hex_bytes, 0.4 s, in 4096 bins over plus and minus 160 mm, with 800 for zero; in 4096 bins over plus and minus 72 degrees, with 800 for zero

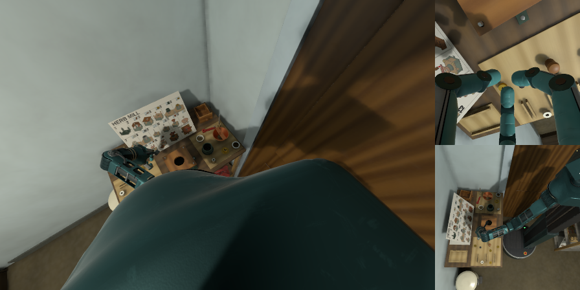R -375 756 273, 3 100 4, -39 5 -92, 16, tips 0 -19 149, 13 8 147, -12 7 148. Base. Camera 1702, 0 89 45, 100 0 0

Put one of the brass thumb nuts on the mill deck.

5D88A57877D97EE646BE7800800800800800800800800800800800800
